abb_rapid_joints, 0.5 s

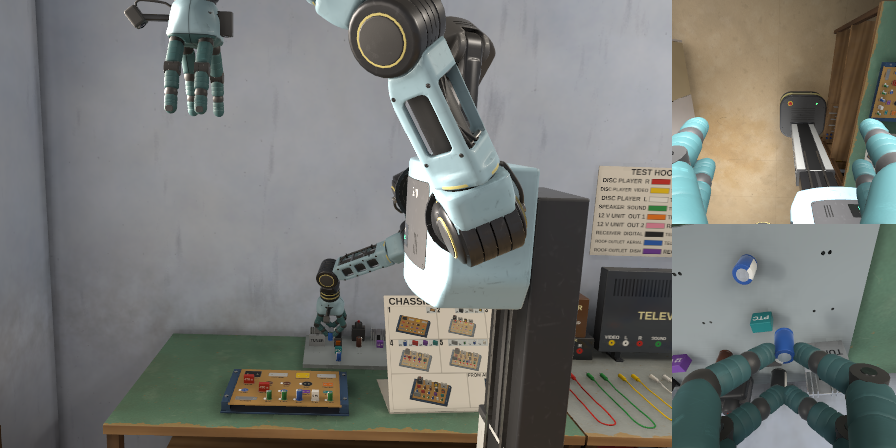R joints -29 53 16 72 36 -60 -5, 234 -694 91, -7 -41 -91, 99 -15 -1, 9, tips 19 -12 130, 19 13 130, -19 5 127, -19 -5 127. L joints 156 14 -140 56 -28 110 -65, 461 180 730, 0 0 -100, 0 -100 0, 112, tips 19 66 131, 19 -66 131, -19 -66 131, -19 66 131. Torso joints 856. Base. Camera 297 959 702, -4 -99 -17, -100 3 3
T_ROB_R: MoveAbsJ [-29.1,53.1,16.1,72.1,35.8,-60.2,-5.4], vmax, fine, tool0;
T_ROB_R: g_MoveTo 8.9;
T_ROB_R: Set_thumb [18.5,-12.1,129.8];
T_ROB_R: Set_index [18.6,13.0,130.1];
T_ROB_R: Set_middle [-18.6,5.0,127.0];
T_ROB_R: Set_ring [-18.6,-5.1,127.2];
T_ROB_L: MoveAbsJ [155.5,14.1,-139.5,56.2,-27.8,110.4,-65.5], vmax, fine, tool0;
T_ROB_L: g_MoveTo 111.7;
T_ROB_L: Set_thumb [18.6,66.1,131.0];
T_ROB_L: Set_index [18.6,-66.1,131.0];
T_ROB_L: Set_middle [-18.6,-66.1,131.0];
T_ROB_L: Set_ring [-18.6,66.1,131.0];
Set_torso [856.2];
Set_base [0.0,0.0,0.0];

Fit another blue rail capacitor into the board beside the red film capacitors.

T_ROB_R: MoveAbsJ [-23.8,56.8,8.2,76.2,38.3,-54.9,-21.9], vmax, fine, tool0;
T_ROB_R: g_MoveTo 0.0;
T_ROB_R: Set_thumb [18.5,7.9,119.8];
T_ROB_R: Set_index [18.6,-18.7,111.2];
T_ROB_R: Set_middle [-18.6,-16.9,113.0];
T_ROB_R: Set_ring [-18.6,16.6,113.2];
